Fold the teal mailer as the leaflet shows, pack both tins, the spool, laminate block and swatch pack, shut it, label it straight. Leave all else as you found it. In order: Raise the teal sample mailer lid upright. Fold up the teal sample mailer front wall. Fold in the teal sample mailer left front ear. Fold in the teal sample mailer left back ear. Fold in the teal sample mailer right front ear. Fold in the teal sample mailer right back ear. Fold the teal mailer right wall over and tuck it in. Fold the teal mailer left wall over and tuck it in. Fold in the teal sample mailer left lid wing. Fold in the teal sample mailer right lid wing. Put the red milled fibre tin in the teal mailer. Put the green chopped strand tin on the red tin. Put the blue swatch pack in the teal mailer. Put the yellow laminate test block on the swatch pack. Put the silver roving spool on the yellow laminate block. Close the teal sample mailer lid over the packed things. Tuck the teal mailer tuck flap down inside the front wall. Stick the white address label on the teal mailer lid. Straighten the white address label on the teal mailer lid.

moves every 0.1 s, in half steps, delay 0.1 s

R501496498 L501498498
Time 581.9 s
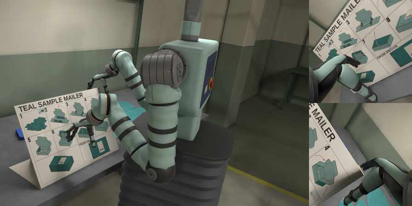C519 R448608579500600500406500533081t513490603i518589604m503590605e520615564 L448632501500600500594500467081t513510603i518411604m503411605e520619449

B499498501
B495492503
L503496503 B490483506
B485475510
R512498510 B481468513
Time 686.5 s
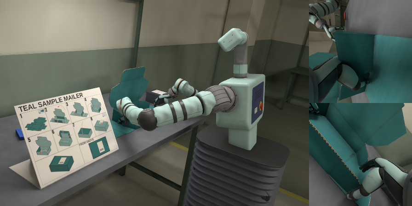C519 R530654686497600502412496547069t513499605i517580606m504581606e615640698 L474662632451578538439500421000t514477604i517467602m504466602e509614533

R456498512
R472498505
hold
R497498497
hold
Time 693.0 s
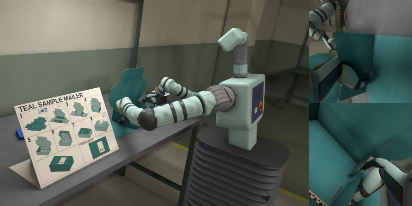C519 R511655678500600500414500552076t508496603i517579607m504590605e597635689 L475662632451578538439500421000t514477604i517467602m504467602e509614533

R501512464t506499500i501504499
R515508473t505499500
R512504486
R500500497i501500500
R482498509e488484508
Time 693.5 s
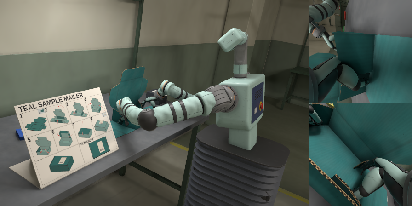C519 R512657671500600500415500552078t515495603i517583606m504590605e597638686 L475662632451578538439500421000t514477604i517467602m504467602e509614533

R465498517
R459498515t500499500i500499500
R462498507i500501500
R477498502t499500500i500505499
R496496499t499500500i500507499
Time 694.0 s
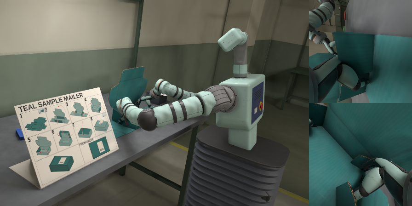C519 R503657674500600500415500552078t516495603i518583606m503589606e591632686 L474662632451578538439500421000t514477603i517467602m504467602e509614533

R516482500t499500500
R529466503t499500500m500502499
R526454506
R516446509t499500500i500502499
R512442510t499499500i500503499
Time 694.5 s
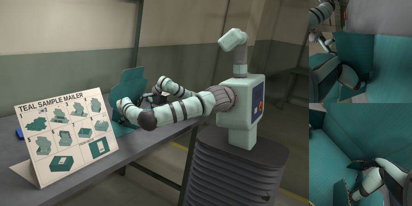C519 R508649675499600500415500552081t514495603i518587605m503590605e593632687 L474662632451578538439500421000t514477603i517467602m504467602e509614533

R511448509t499498499i500504498m500499500
R505470507t499496500i500503499
R500490503t500496500
hold
Rt500498500
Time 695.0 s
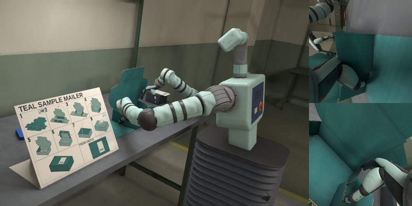C519 R510640676500600500415500552081t513491603i518589604m503589605e592631688 L475662632451578538439500421000t514477603i517467602m504467602e509614533

hold
hold
hold
R501486490507500511500
R501474480515500523500e510504506
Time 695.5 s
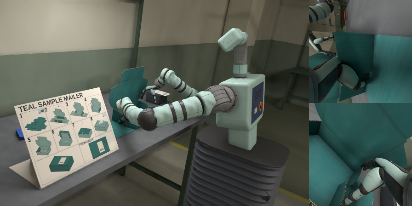C519 R510639676496600502415496552081t513489603i518589604m503589605e592631688 L475662632451578538439500421000t514477603i517467602m504467602e509614533

R502472476516502527500e512504508
R502472476516500527500
R499470476515500526500
R494464476513500522500
R481446476508500512500
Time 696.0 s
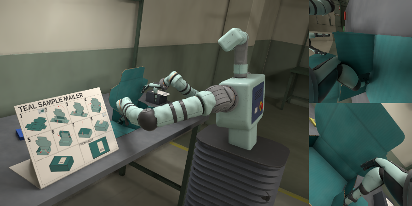C519 R509630670472595517420467550081t513489603i518589604m503589605e594632689 L475662632451578538439500421000t514477603i517467602m504467602e509614533

R467434480
R456456499
R452486520e478462510
R453498531e487466518
R456502531e488470514
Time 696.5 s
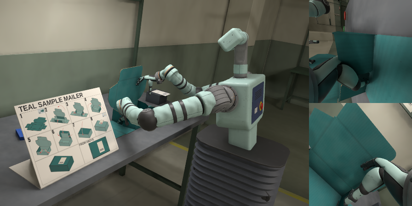C519 R498621671471594518420466549081t513489603i518589604m504589605e585622687 L475662632451578538439500421000t514477603i517467602m504467602e509614533

R462504526m500501500
R470504519
R484504513
R499502502
R528500482
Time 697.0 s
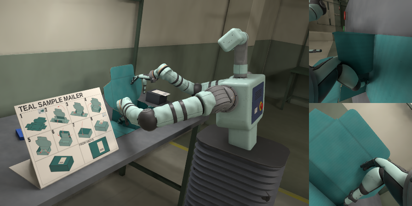C519 R492622675471594518420466549081t513489603i518588605m504589605e584619688 L474662632450578538439500421000t513477603i517467602m504467602e509614533

R558504468m500501500
R573522478i500501499m500501500
R573534494e549550513
R547526500
R517510499
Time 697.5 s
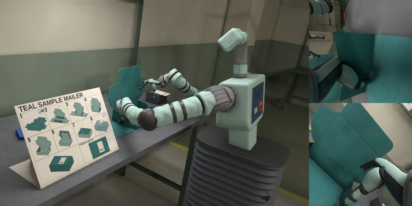C519 R508627670470594518420465549081t513489603i518587605m504590605e593630689 L475662632451578538439500421000t514477603i517467602m504467602e509614533

Ri500503499
Ri500503499
R500500503498498499500t500503501i500498500m500497500 L501520498
R512510520495488490500t500505501i500495500m500495500 L501520496
R522520539493478484500i500496500m500494500 L498518493
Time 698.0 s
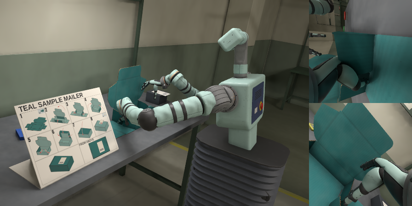C519 R510629672473595515417469547081t513492604i518583606m504587605e595631691 L474662632451578538439500421000t514477603i517467602m504467602e509614533

R526526546491472479500t500505500i500500499m500494500 L496516492
R528522545490470481500t500504500m500495500 L496516489
R533512544495472493500i500503498 L495514488
R541504545498472506500t500504501i500505499 L495514488
R545500546498470514500t500510501i500501500m500497500
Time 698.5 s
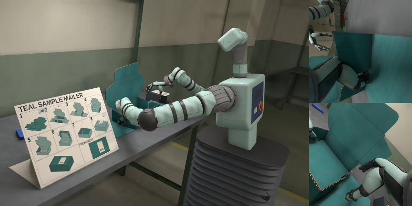C519 R519634684479598504405478523070t513498604i517580607m504581605e610630704 L473662630450578538439500421000t513477603i517467602m504466602e510614531

R545496546502470520500t499500500i500502498m500500501
R546494544503472521500t500497500i500501499
R546496544500472521500m500501500
R546496544500470521500
R546498544502472523500
